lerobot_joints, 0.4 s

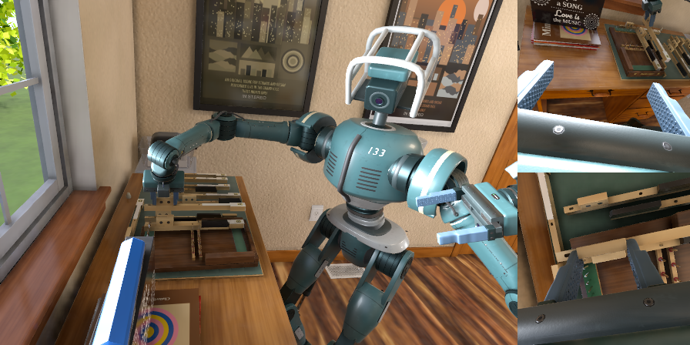R joints 93 37 -98 66 -101 108 145, 539 -361 147, -21 -40 -89, -88 47 -1, 51. L joints 1 52 57 137 -63 91 -1, 299 292 357, 59 -70 -41, -74 -67 9, 110. Torso joints 357. Base. Camera 919 441 631, -64 -67 -39, -75 65 11
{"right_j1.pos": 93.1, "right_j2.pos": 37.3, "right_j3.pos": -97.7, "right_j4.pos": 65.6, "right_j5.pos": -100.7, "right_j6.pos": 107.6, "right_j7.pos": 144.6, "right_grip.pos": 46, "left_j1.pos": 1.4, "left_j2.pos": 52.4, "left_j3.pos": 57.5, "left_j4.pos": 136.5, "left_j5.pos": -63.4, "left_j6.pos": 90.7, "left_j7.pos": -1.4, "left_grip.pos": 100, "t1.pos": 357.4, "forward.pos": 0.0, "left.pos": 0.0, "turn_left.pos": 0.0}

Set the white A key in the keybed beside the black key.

{"right_j1.pos": 92.8, "right_j2.pos": 31.7, "right_j3.pos": -99.4, "right_j4.pos": 60.4, "right_j5.pos": -99.1, "right_j6.pos": 106.2, "right_j7.pos": 145.1, "right_grip.pos": 36, "left_j1.pos": 0.8, "left_j2.pos": 52.6, "left_j3.pos": 57.8, "left_j4.pos": 136.5, "left_j5.pos": -63.3, "left_j6.pos": 90.3, "left_j7.pos": -1.6, "left_grip.pos": 100, "t1.pos": 357.4, "forward.pos": -0.1, "left.pos": -0.1, "turn_left.pos": 0.0}
